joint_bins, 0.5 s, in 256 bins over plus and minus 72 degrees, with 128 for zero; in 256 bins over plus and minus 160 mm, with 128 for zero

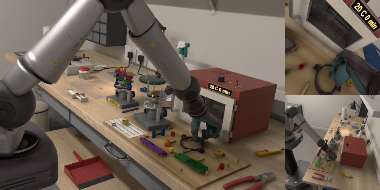R joints 27 40 15 97 11 8 -29, 621 -109 12, 0 0 -100, 100 1 0, 0, tips 18 39 106, 19 55 108, 6 43 74, -10 40 65, -22 39 59. Torso joints 665. Base. Camera -97 -702 456, 58 75 -31, 80 -59 7

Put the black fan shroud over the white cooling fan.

128 124 127 128 128 132 129 0 128 130 127 129 126 127 128 128 124 128 128 125 129 128 126 128 128 128 128
